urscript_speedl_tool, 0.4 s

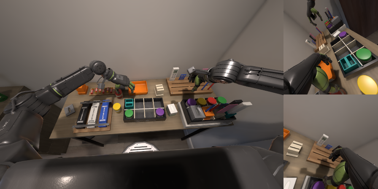R 293 421 351, 0 100 0, 19 0 98, 57, tips 15 11 125, 24 83 126, 6 83 126, -10 40 66, -22 39 59. L -108 502 365, 1 100 -1, -99 0 -12, 74, tips 15 -2 124, 24 -92 126, 6 -92 125, -10 -41 63, -22 -40 57. Base. Head -3 56. Camera 621, 0 83 56, 100 0 0

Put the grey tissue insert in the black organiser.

speedl(in_tool([0.001, 0.001, 0.000, 0.00, 0.00, 0.00]), a=5) # right
rq_move(104) # right
set_thumb([0.000, 0.000, 0.000]) # right
set_index([0.000, 0.000, 0.000]) # right
set_middle([0.000, 0.000, 0.000]) # right
set_ring([0.000, 0.000, 0.000]) # right
set_little([0.000, 0.000, 0.000]) # right
speedl(in_tool([-0.223, 0.067, -0.016, -0.01, -0.02, -0.25]), a=5) # left
rq_move(57) # left
set_thumb([0.000, 0.000, 0.000]) # left
set_index([0.000, 0.000, 0.000]) # left
set_middle([0.000, 0.000, 0.000]) # left
set_ring([0.000, -0.001, 0.006]) # left
set_little([0.003, 0.001, 0.004]) # left
set_base([0.000, 0.000, 0.000])
set_head([0.00, 0.00])
